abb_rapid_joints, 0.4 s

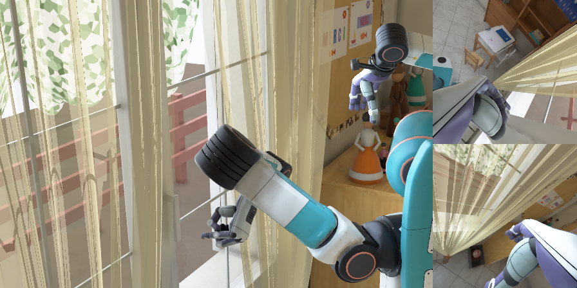R joints 145 22 -87 94 -73 98 -106, 382 10 1525, 0 0 -100, 100 0 0, 93, tips 15 -10 122, 21 103 119, 4 105 123, -13 105 119, -28 101 98. L joints 6 133 -1 140 99 -100 -100, 253 459 1302, 36 84 -41, 77 -2 63, 0, tips 22 -45 80, 18 -50 119, 6 -37 87, -9 -31 78, -20 -32 71. Torso joints 540. Camera -1055 698 1976, 93 -19 -32, -22 -98 -4
T_ROB_R: MoveAbsJ [144.9,22.1,-87.1,94.1,-73.3,98.0,-106.4], vmax, fine, tool0;
T_ROB_R: g_MoveTo 93.1;
T_ROB_R: Set_thumb [14.8,-9.7,122.0];
T_ROB_R: Set_index [21.3,103.4,119.1];
T_ROB_R: Set_middle [3.9,105.1,122.9];
T_ROB_R: Set_ring [-12.6,105.4,119.5];
T_ROB_R: Set_little [-28.4,101.5,98.4];
T_ROB_L: MoveAbsJ [6.0,132.8,-1.1,140.2,98.8,-99.7,-100.4], vmax, fine, tool0;
T_ROB_L: g_MoveTo 0.0;
T_ROB_L: Set_thumb [21.5,-45.0,80.1];
T_ROB_L: Set_index [17.7,-49.6,119.2];
T_ROB_L: Set_middle [6.1,-36.5,87.5];
T_ROB_L: Set_ring [-8.9,-31.4,78.2];
T_ROB_L: Set_little [-19.8,-31.7,71.2];
Set_torso [539.9];

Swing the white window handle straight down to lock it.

Stop;
